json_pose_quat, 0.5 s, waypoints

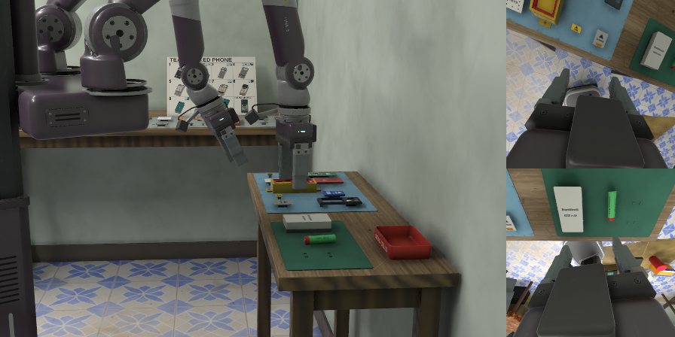R 410 -270 128, -1 0 -100, -28 -96 1, 78. L 427 -9 124, 39 -21 -90, -30 -95 9, 76. Base. Camera -394 -1396 467, 52 83 -22, 85 -53 0
{"right": {"position": [0.410, -0.270, 0.128], "rotation": [0.002, 0.990, -0.139, -0.003], "gripper": 0.078}, "left": {"position": [0.427, -0.009, 0.124], "rotation": [0.076, 0.964, -0.140, 0.212], "gripper": 0.076}, "base": [0.000, 0.000, 0.000]}

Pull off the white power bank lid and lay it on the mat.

{"right": {"position": [0.469, -0.247, 0.074], "rotation": [-0.001, 0.972, -0.234, 0.001]}, "left": {"position": [0.405, -0.102, 0.115], "rotation": [0.180, 0.845, -0.265, 0.428]}}
